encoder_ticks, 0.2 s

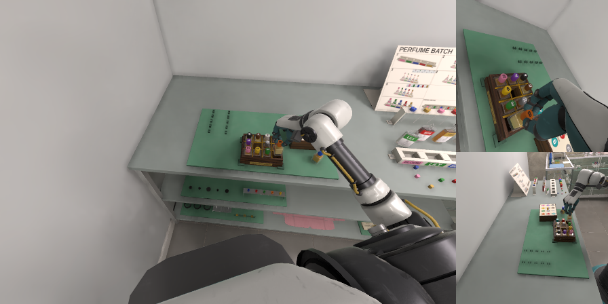R joints 1 46 121 48 -74 3, 435 -335 142, 2 0 -100, 94 35 2, 10, tips 15 34 124, 24 60 126, 6 58 125, -10 43 56, -22 42 51. Torso joints 439. Base. Camera 61 -27 674, 58 -16 -80, -28 -96 0
2054,2567,3427,2593,1208,2078,10,15,34,124,24,60,126,6,58,125,-10,43,56,-22,42,51,439,0,0,2048

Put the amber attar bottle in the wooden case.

2046,2553,3415,2582,1219,2064,0,16,45,121,22,51,123,6,55,123,-10,43,56,-22,42,51,439,0,0,2048
